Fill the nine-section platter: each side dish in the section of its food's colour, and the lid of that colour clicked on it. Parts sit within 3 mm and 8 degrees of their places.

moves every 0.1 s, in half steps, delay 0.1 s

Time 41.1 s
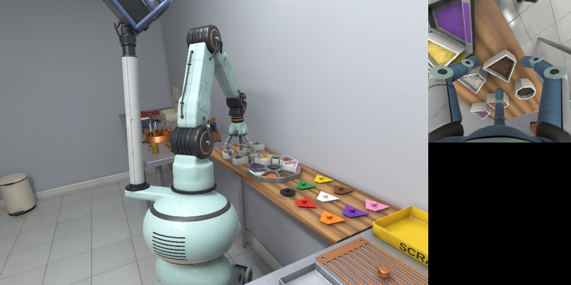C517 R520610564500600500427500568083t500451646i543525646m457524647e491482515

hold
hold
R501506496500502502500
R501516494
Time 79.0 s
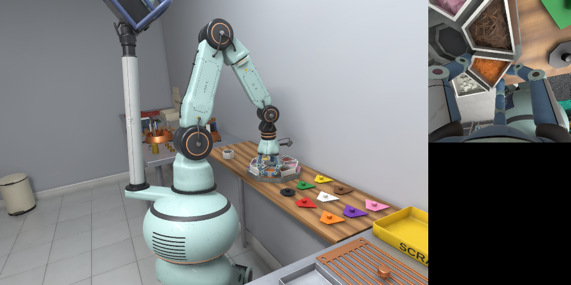C517 R546617510500600500462500407050t500440646i516511645m484511645e501481502

Rt500495500i505502500m495502500
Rt500485500i529515501m471515501
Ri535519501m465519501
Rt500493500i528516500m472515500
Rt500503500i514508499m486508499
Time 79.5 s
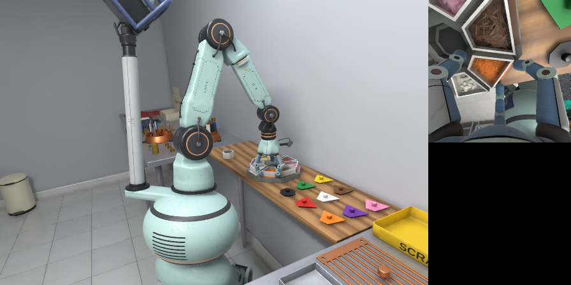C517 R546617510500600500462500407091t500427646i538522647m463522647e501481502

Rt500508501
Rt500505500i504502500m495503500
Rt500506500m496502500
Rt500505500
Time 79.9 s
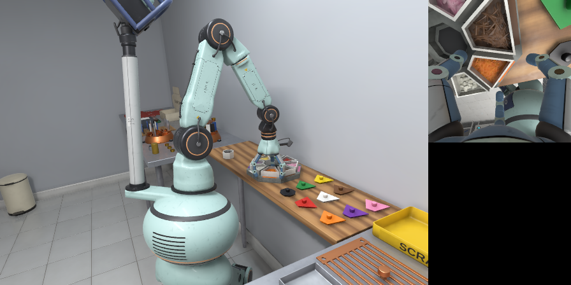C517 R546617510500600500462500407110t500432647i552530646m448531647e501481502

Ri502501500
R500498500t500501500i503502500m498501500
R500488500t500499500m498501500
R500476500t500507500i494497500m506497500
R500466500t500513500i489494500m511494500
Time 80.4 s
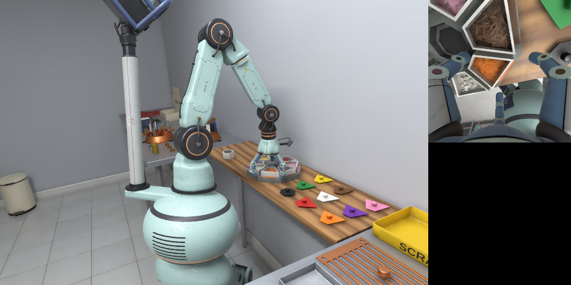C517 R546616510500600500462500407112t500436647i556532646m445532647e500480502

R500464502i489494500m511494500
R494476511500498500500t500507500i489494500m510494500
R486490528500496500500t500503500i490494500m509494500
R471500563500490500500t500503500i496497500m504497500
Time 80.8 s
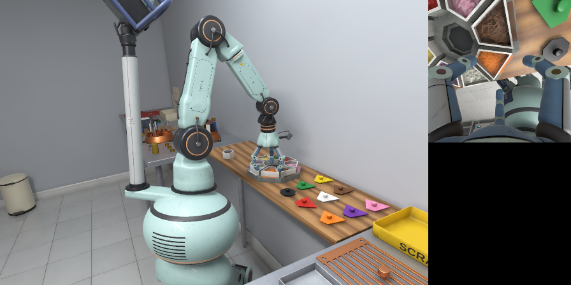C517 R545609511500600500463500407087t500448647i544526646m456526647e494478500

R457500593500484500500t500505500i496497500m504497500
R446500608500482500500m502499500
R441500615502482502500t500505500i498499500
R441500617502480502500t500501500i498499500m502499500
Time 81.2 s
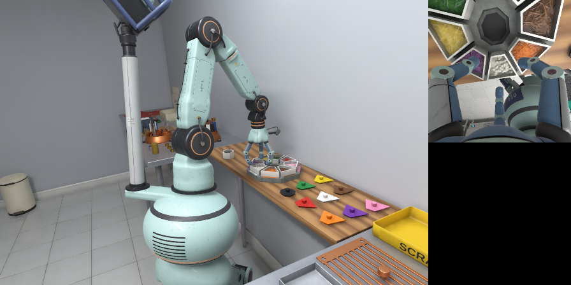C517 R537609529501600499472499404074t500453647i538522647m462522647e491478503

R441500619502480502500t500505499i493496499m507496499
R441500619502480502500t500502500i498499500m502499500
R439500619502480500500i501501500m499501500
R439502619504482501500
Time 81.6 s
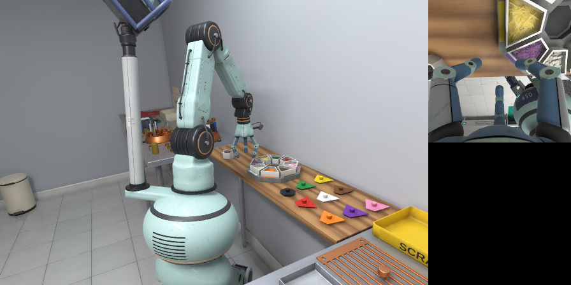C517 R523609558500600499489499401065t500457647i534520646m466520646e490481513

R441502619504482503500
R444500611502480502500
R447500604502482502500
R461502573502488502500
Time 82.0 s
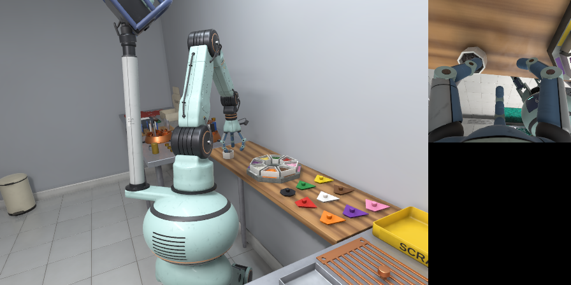C517 R512609579500600500501500400070t500457647i537521646m463521646e490486522

R480502542502494500500
R492500517
hold
hold
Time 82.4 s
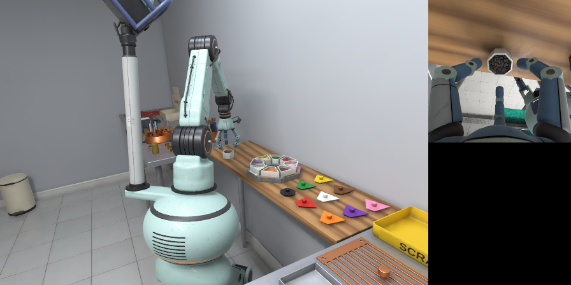C517 R507609590500600500507500400070t500457647i537521646m463521646e489489528

hold
R504506499
R506516497
R505530497
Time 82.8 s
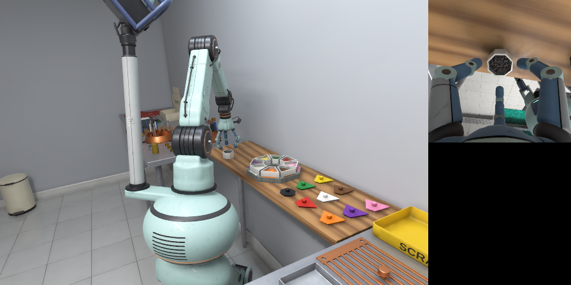C517 R507610590500600501507501400070t500457647i537521646m463521646e489489528

R502540498t500501500i499500500m501499500
R500534500t500505499i495497499m505497499
R500522500t500501500i500499500m500499500
Rt500504499i496497499m504497499
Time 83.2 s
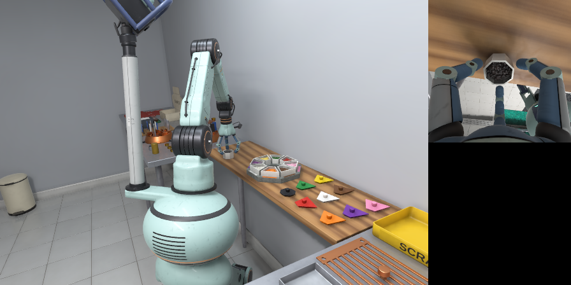C517 R507618590500600500507500400064t500460646i534520646m466520646e491492533

R500502500t500499501i501501501m499501501
Rt500505500i496498500m504498500
Rt500511501i491495501m510495501
Rt500503500i497498500m503498500
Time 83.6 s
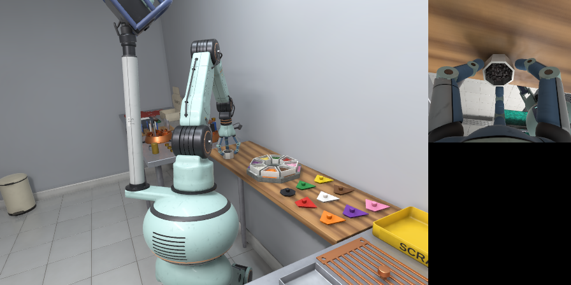C517 R507618590500600500507500400060t500462647i533519646m467519646e491492533

Rt500504498i494497498m506496498
Rt500504497i493496497m507495497
Rt500508498i491495498m510494497
hold
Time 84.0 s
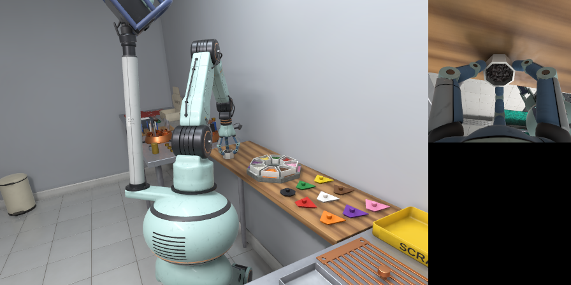C517 R507618590500600500507500400053t500465646i529517646m470517646e491492533

hold
hold
R509496491
R521490477500502502500
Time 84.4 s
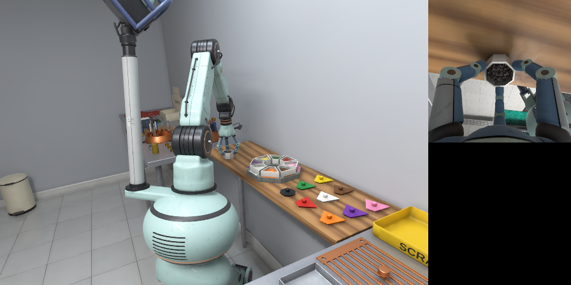C517 R508618589500600500507500400053t500465646i529517647m470517646e491492532

R544478448500504502500
R565468422498508500500
R578462408498508500500
R582462403500508500500
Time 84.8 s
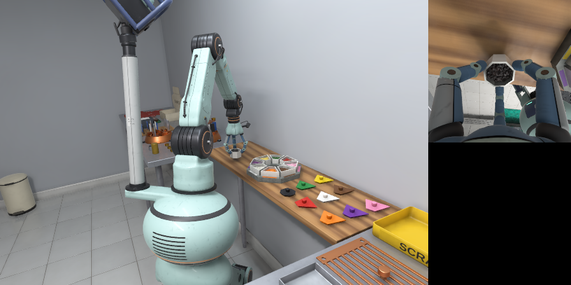C517 R521611575499600500502500400053t500465646i529517647m470517646e493486522

R585462399500510498500
R585466399498510498500
R585476399496510499500
R587488399498510500500
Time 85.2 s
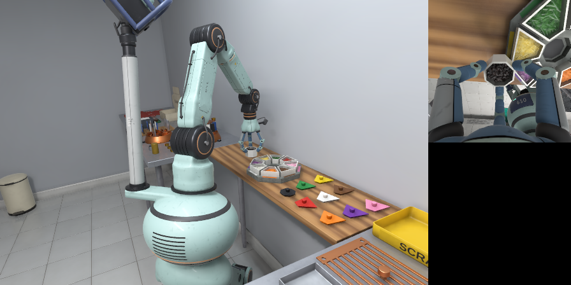C517 R539605553499600501495501400053t500465646i529517647m470517646e494481510

R582496405498508500500
R573498411496508499500
R554500435
R531502464498502498500i491496497m508493497
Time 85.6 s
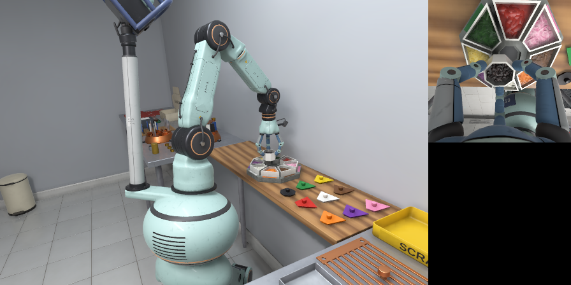C517 R554604535499600500489500401053t500465646i529517647m470517646e499481506

R514508486
R505512497
R500508500
Ri493496498m509495498
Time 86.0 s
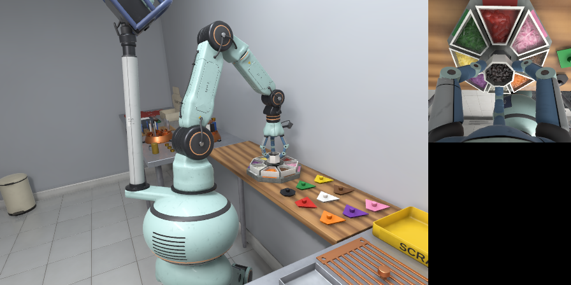C517 R555606533500600500489500401053t500465647i528517646m469517646e501482506

R500500500
hold
hold
R500504500
R500510500
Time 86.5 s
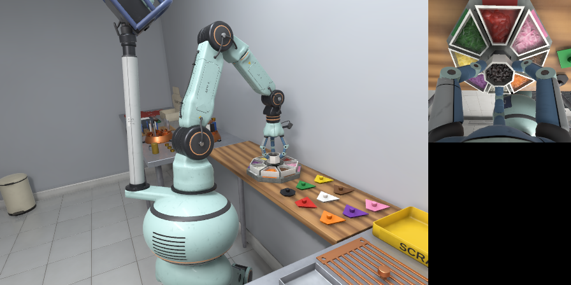C517 R556606533500600500489500401053t500465647i529517646m469517646e501482507

R500520500
R500524500
R500526500
R500528500
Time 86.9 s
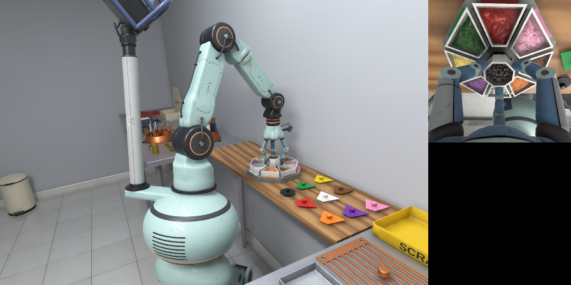C517 R555610533500600500489500401053t500465647i529517646m469517646e503483508

R500522500
R500514500
hold
hold
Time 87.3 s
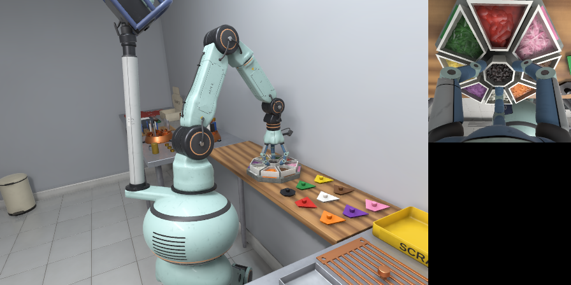C517 R556614533500600500489500401053t500465647i529517646m469517646e506485510

hold
R500500500t500503499i497498499m505497499
Rt500499500i499500500m501500500
Rt500498500i502501500m498501500
hold
Rt500499500
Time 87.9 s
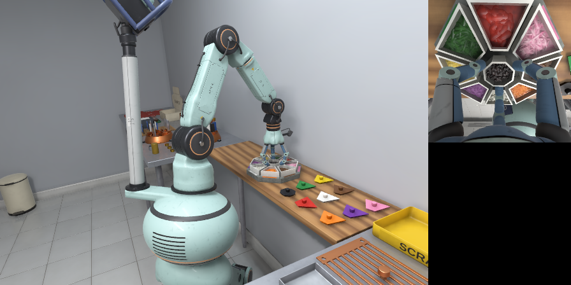C517 R556614533500600500489500401056t500463647i530518646m468518647e506485510

Rt500498500i502501500m498501500
hold
hold
R500494500m498501500
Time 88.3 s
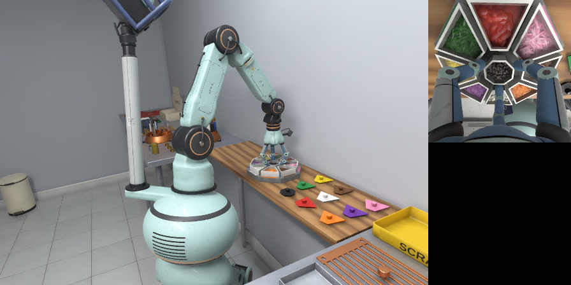C517 R556614533500600500489500401058t500463646i531518646m467518647e506485510

R500484500t500498500i502501500
R500478500t500512500i491494500m510495500
R498476498t500512500
R506484487t500512500i490494500m511495500
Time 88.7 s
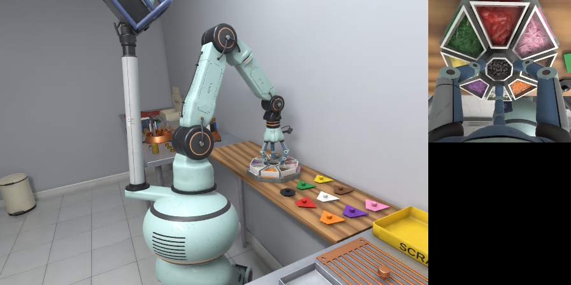C517 R555611533500600500489500401050t500468647i528516646m470517647e504484509

R515492468i496498500m505498500
R526498441t500504500i497498500m505498500
R541500411t500502499i497499499m503498499
R550502392500498500500t500506498i493496497m507496497
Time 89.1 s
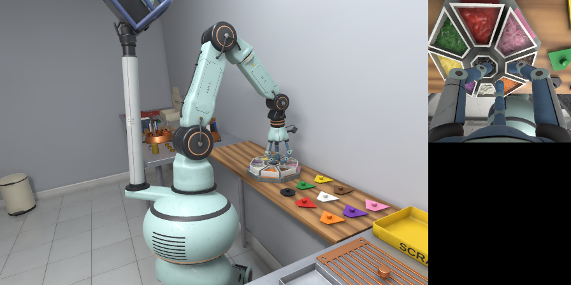C517 R561609520500600500489500401032t500477646i521512646m479512647e505483504

R551502384t500502499i498499499m502499499
R551502384498498500500t500504499i496498499m505497498
R550504386t500497501i503502502m497502502
R553506384498498498500t500501500i499499500m501499500
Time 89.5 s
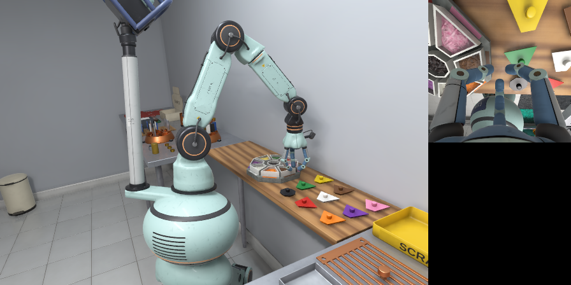C517 R571610499499600501490501400024t500480645i517510645m483510645e511484499

R550510386t500497502i503501502m497501502
R550512388496498499500t500498501i502501501
R547512394496498499500
R539510413498498500500
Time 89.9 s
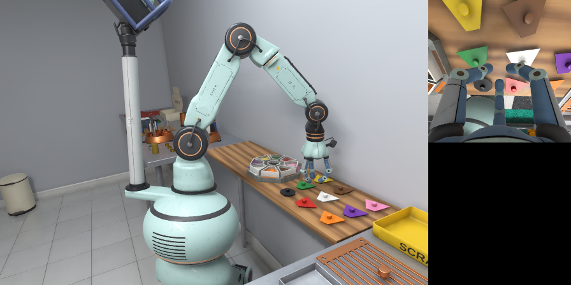C517 R581612474499600501492501400029t500477647i519511646m480511647e521487490

R524506445
R514504474
hold
R500500500
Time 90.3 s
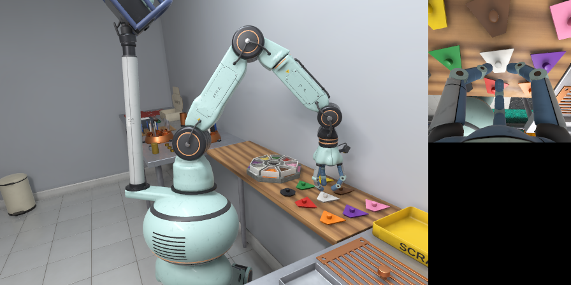C517 R586613464499600500492500400030t500477647i520511647m480511647e527491483

hold
R500500500
R500504502
R499510504
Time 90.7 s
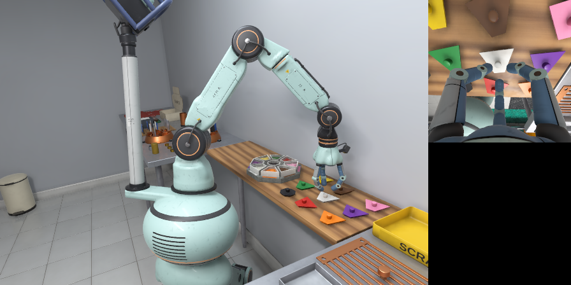C517 R586613464500600500492500400030t500477647i520511647m480511647e527490484

R499520504500500498500
R500534502
R500534502t500503499i497498499m504498499
R500526502t500507497i492495496m509495496
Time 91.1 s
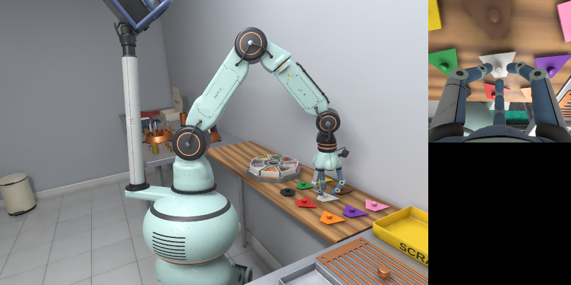C517 R586618464500600500492500400030t500477647i520511647m480511647e529492484

R500514500t500503499i497498499m504498499
Rt500506498i493496497m508496497
Rt500497502i503502502m496503502
R500500500t500502502i499500502m501500502
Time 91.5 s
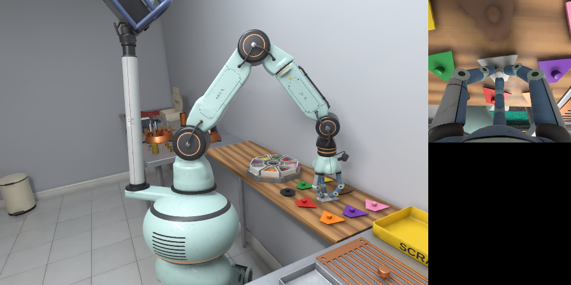C517 R586621465500600500492500400016t500483645i514508644m487507644e531494483

Rt500507502i495498503
Rt500504500i498499501m503498501
Rt500505500i496497500m504497500
Rt500502499i498498499m501499499
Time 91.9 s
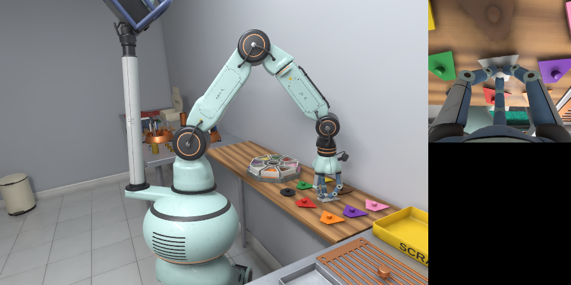C517 R586621465501600500492500400014t500486647i513508647m487508647e531494483

Rt500506498i492496497m505497497
Rt500510495i487493493m510494494
Rt500512494i484491491m514492492
Rt500510495i488492492m512494493
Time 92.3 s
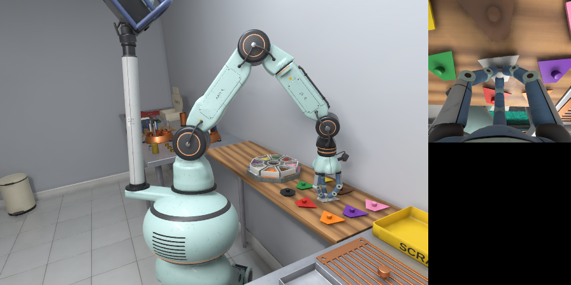C517 R586621465501600500492500400010t500488646i511507647m488507646e531494483

Ri489492493
hold
Rm511494494
hold
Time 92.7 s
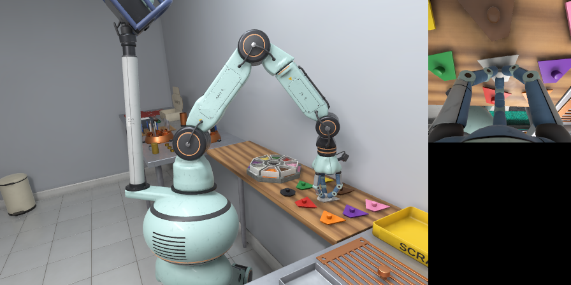C517 R586621465501600500492500400010t500488646i511507647m488507646e531494483

R500500500500498500500
R495494505500490500500
R488486516500478500500
R473470535498452500500
R460456553498428500500
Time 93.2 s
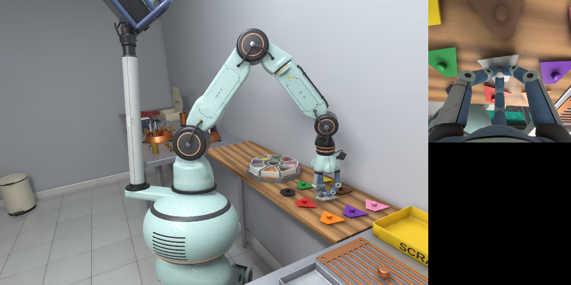C517 R585619466501600500501500400010t500488646i511507647m488507646e530492484

R451448564500412500500i487493493
R448448567500408502500t500511494i486492491m513492492
R448456565500408502500t500513493i484491490m515492491
R448466567500406502500i484490490
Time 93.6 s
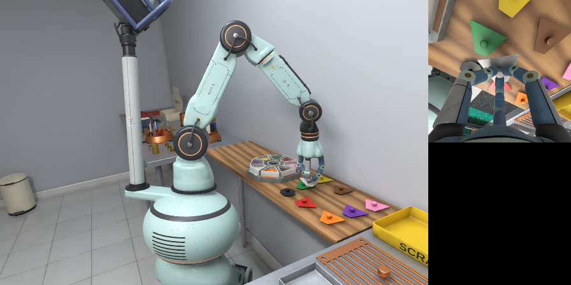C517 R575609479501600500559499419010t500488646i511507647m488507646e515484491

R448480569500404502500
R448494567502406502500m515491491
R448502567502406502500
R448504565500406500500
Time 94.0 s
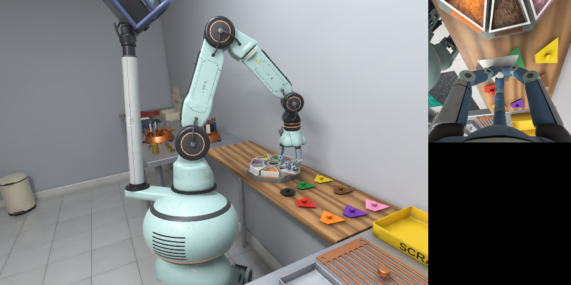C517 R563604494500600500598499478010t500488646i511507646m488507646e503480496

R448504565500408500500
R448504567502406502500
R448504567502406502500
R446502569500406500500
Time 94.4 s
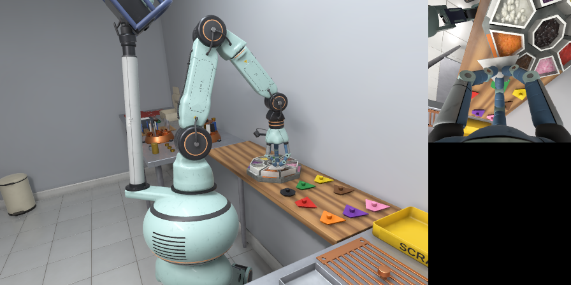C517 R550606510500600500583500555010t500488646i511507646m488507646e493478499

R451502564500412500500
R453502560502418502500
R468500542502442502500
R483500524500466500500
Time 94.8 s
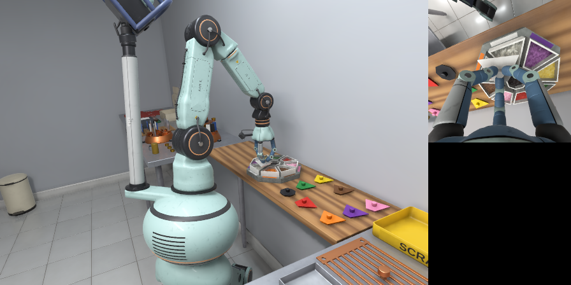C517 R540606523500600500534500594010t500488646i511507646m488507646e489477500

R493500509500486500500
hold
hold
hold
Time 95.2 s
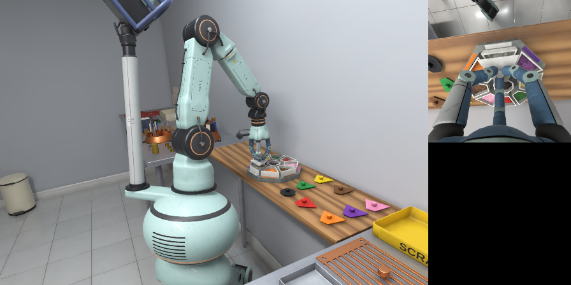C517 R538606525500600500525500597010t500488646i511507646m488507646e489477500

R498502500502502500500
R496506501
R496512501
R498520500
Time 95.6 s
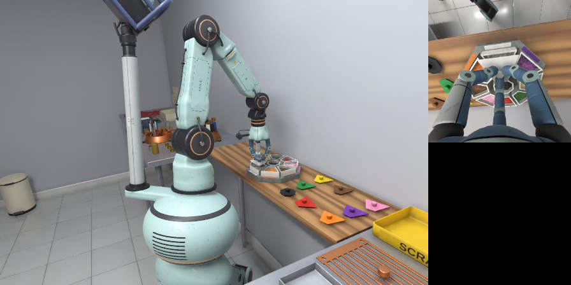C517 R538607525500600501526499597010t500488646i511507646m488507646e489477501

R500526500
R500526500
R500526500
R500524500
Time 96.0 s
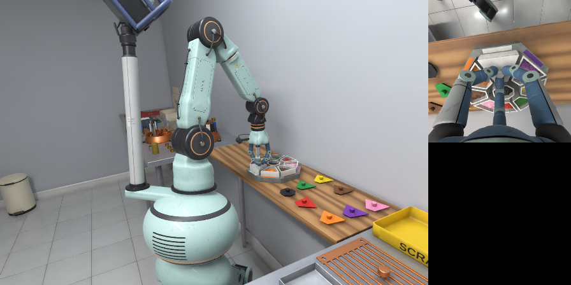C517 R538612525500600501526499597009t500488646i511507646m488507646e493479503

R500528500
R500528500
R500528500
R500526500
R500516500
R500502500
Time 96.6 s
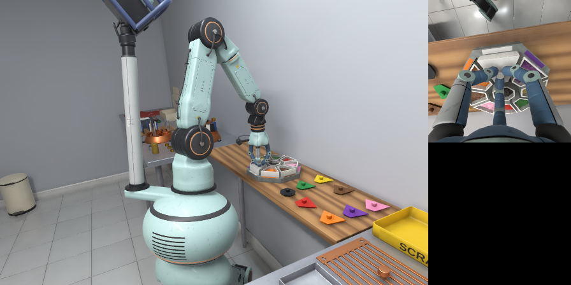C517 R538612525500600501526499597009t500489645i511507645m488507645e493479503

R500488500
R500478500
R500482500
R500492500
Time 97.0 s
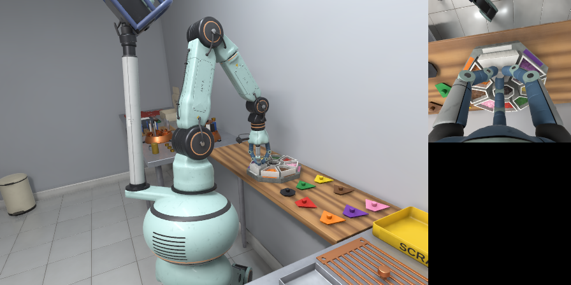C517 R538610525500600501526499597010t500488646i511507646m488507646e491478502

hold
hold
hold
R500506500
R500512500t500510496i488493493m512493494
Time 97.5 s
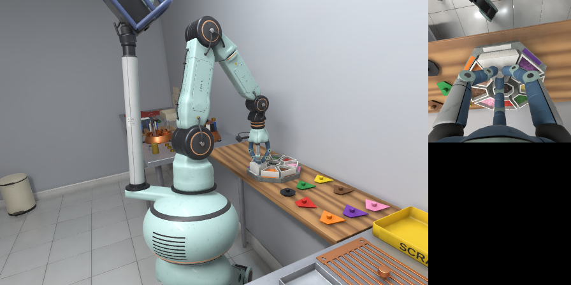C517 R538609525500600501526499597010t500488646i511507646m488507646e491478501

R500514500t500503499i496497498m504498498
R500512500t500499500i501500500m499500500
Rt500497500i503502500m497502500
Rt500495500i504502500m496502500
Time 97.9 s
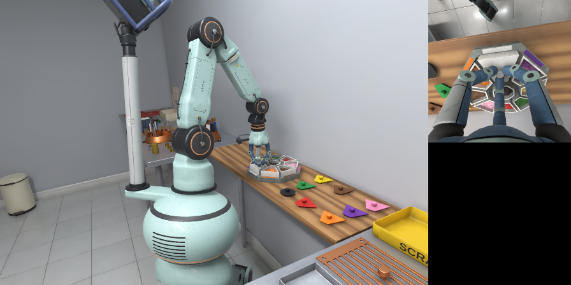C517 R538612525500600501526499597012t500487647i512507647m487508646e493479503

Rt500493500i506503500m495503500
hold
Ri503501500m499501500
Rt500497500i503502500m498501500
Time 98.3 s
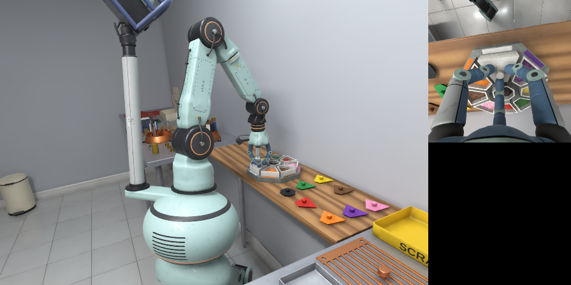C517 R538612525500600501526499597024t500481646i517510646m482510646e493479503

R500492500t500497500
R500480500i502501500
R500468498
R503466494
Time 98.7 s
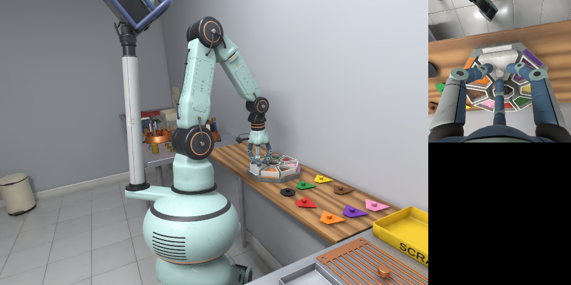C517 R538609525500600501526499597029t500477646i520512646m480511646e490477501

R512478473498504500500
R521492448498510500500
R534500418500514500500
R543504397500518500500
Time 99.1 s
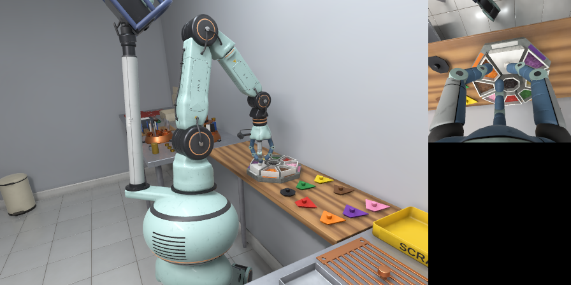C517 R540605520500600500529500596030t500477646i520511646m480511646e488477499

R548506388498520500500
R548510388498520500500
R548512386498520500500
R547514383498520500500
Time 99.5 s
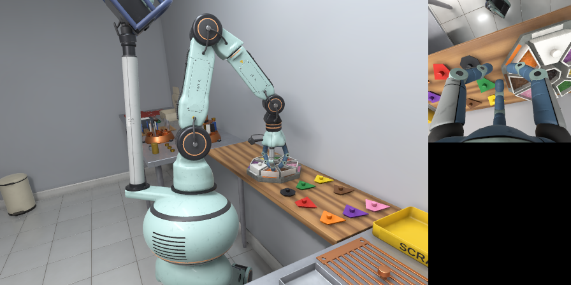C517 R551606494500600501544499590030t500477646i520511646m480511646e497478495

R546514385496520499500
R548514386496520499500
R548514386498520500500
R548514386498520498500
